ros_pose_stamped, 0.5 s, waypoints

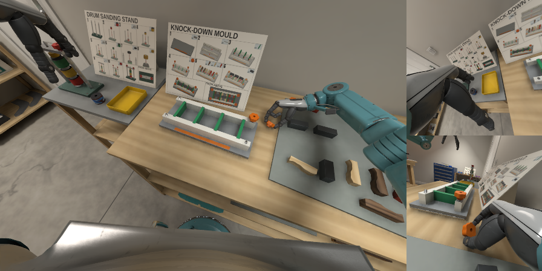R 563 -259 841, -35 42 -84, 52 83 20, 18, tips 15 23 124, 15 68 125, 6 43 73. L 466 365 1121, 0 0 -100, -97 -25 0, 96, tips 15 12 123, 21 -106 124, 4 -106 125. Base. Camera 164 5 1291, 57 4 -82, 7 -100 0
right_pose: {position: {x: 0.5626, y: -0.2595, z: 0.8413}, orientation: {x: -0.238, y: -0.928, z: -0.169, w: 0.232}}
right_gripper: {position: 0.0178}
right_thumb: {thumb_x: 0.0148, thumb_y: 0.0226, thumb_z: 0.1243}
right_index: {index_x: 0.0152, index_y: 0.0675, index_z: 0.1252}
right_middle: {middle_x: 0.0061, middle_y: 0.0434, middle_z: 0.0733}
left_pose: {position: {x: 0.4660, y: 0.3650, z: 1.1214}, orientation: {x: 0.791, y: -0.612, z: 0.001, w: 0.000}}
left_gripper: {position: 0.0960}
left_thumb: {thumb_x: 0.0152, thumb_y: 0.0120, thumb_z: 0.1231}
left_index: {index_x: 0.0212, index_y: -0.1057, index_z: 0.1242}
left_middle: {middle_x: 0.0041, middle_y: -0.1062, middle_z: 0.1253}
base: {forward: 0.0000, left: 0.0000, turn_left: 0.000}

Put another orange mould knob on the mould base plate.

right_pose: {position: {x: 0.5625, y: -0.2590, z: 0.8645}, orientation: {x: -0.238, y: -0.928, z: -0.169, w: 0.232}}
right_gripper: {position: 0.0028}
right_thumb: {thumb_x: 0.0164, thumb_y: 0.0383, thumb_z: 0.1210}
right_index: {index_x: 0.0171, index_y: 0.0518, index_z: 0.1207}
right_middle: {middle_x: 0.0062, middle_y: 0.0435, middle_z: 0.0674}
left_pose: {position: {x: 0.4659, y: 0.3646, z: 1.1216}, orientation: {x: 0.791, y: -0.612, z: -0.001, w: -0.001}}
